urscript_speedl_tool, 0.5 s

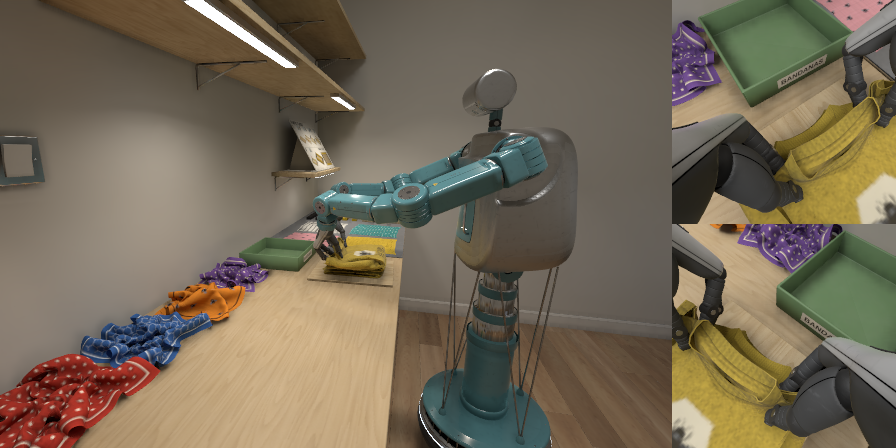R 27 367 1238, 50 78 -37, -85 53 -4, 2, tips 14 35 125, 19 52 126, 5 53 126. L 8 366 1109, 59 78 22, 80 -53 -29, 2, tips 14 -35 125, 17 -52 126, 3 -52 125. Base. Camera 1220, 0 22 98, 100 -1 0

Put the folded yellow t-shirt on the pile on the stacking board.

speedl(in_tool([0.000, -0.014, 0.000, 0.00, 0.00, 0.00]), a=5) # right
rq_move(243) # right
set_thumb([-0.004, -0.048, 0.017]) # right
set_index([0.003, 0.050, 0.014]) # right
set_middle([-0.002, 0.026, 0.008]) # right
speedl(in_tool([-0.001, 0.016, 0.001, 0.00, 0.00, 0.00]), a=5) # left
rq_move(245) # left
set_thumb([-0.005, 0.047, 0.015]) # left
set_index([0.003, -0.046, 0.011]) # left
set_middle([-0.001, -0.027, 0.007]) # left
set_base([0.000, 0.000, 0.000])
